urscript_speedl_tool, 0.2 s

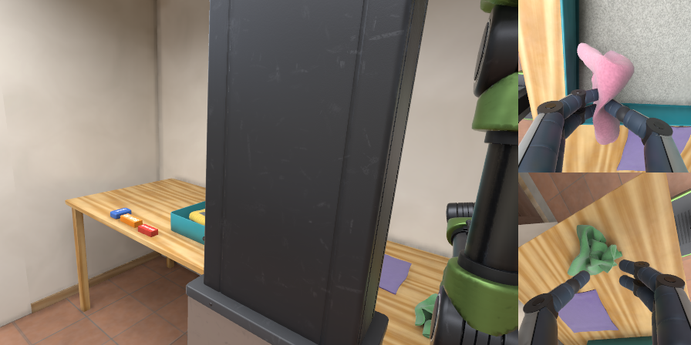R 573 434 706, 10 98 14, -81 16 -57, 38, tips 0 -28 146, 12 27 147, -12 27 147. L 89 468 1092, 5 100 7, 57 -9 82, 4, tips 0 8 140, 12 -13 145, -12 -13 145. Base. Camera 636, 1 23 97, 100 -6 0

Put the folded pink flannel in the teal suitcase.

speedl(in_tool([0.000, 0.000, 0.000, 0.00, 0.00, 0.00]), a=5) # right
rq_move(178) # right
set_thumb([0.000, 0.000, 0.000]) # right
set_index([0.000, 0.000, 0.000]) # right
set_middle([0.000, 0.000, 0.000]) # right
speedl(in_tool([0.002, 0.002, 0.025, 0.09, 0.00, -0.03]), a=5) # left
rq_move(255) # left
set_thumb([0.000, 0.000, 0.000]) # left
set_index([0.000, 0.000, 0.000]) # left
set_middle([0.000, 0.000, 0.000]) # left
set_base([0.000, 0.000, 0.00])
